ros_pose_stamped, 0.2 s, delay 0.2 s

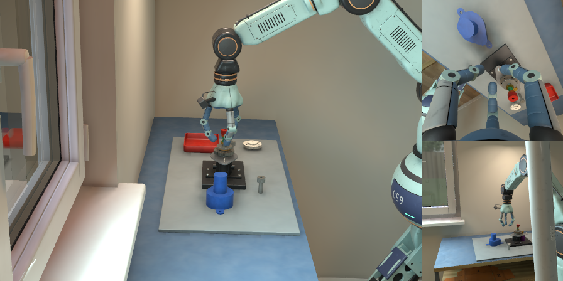R 535 -149 160, 0 0 -100, 1 -100 0, 34, tips 0 -25 147, 22 12 147, -22 13 147. Base. Camera 1174 1484 781, -33 -88 -34, -94 34 3
pose: {position: {x: 0.5349, y: -0.1491, z: 0.1602}, orientation: {x: -1.000, y: -0.004, z: 0.000, w: 0.001}}
gripper: {position: 0.0343}
thumb: {thumb_x: 0.0000, thumb_y: -0.0254, thumb_z: 0.1466}
index: {index_x: 0.0215, index_y: 0.0125, index_z: 0.1469}
middle: {middle_x: -0.0218, middle_y: 0.0127, middle_z: 0.1469}
base: {forward: 0.0000, left: 0.0000, turn_left: 0.000}

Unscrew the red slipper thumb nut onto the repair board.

pose: {position: {x: 0.5171, y: -0.1883, z: 0.1745}, orientation: {x: -0.902, y: 0.431, z: -0.001, w: -0.002}}
gripper: {position: 0.0361}
thumb: {thumb_x: 0.0000, thumb_y: -0.0259, thumb_z: 0.1468}
index: {index_x: 0.0223, index_y: 0.0128, index_z: 0.1471}
middle: {middle_x: -0.0226, middle_y: 0.0130, middle_z: 0.1471}
base: {forward: -0.0001, left: 0.0001, turn_left: 0.000}
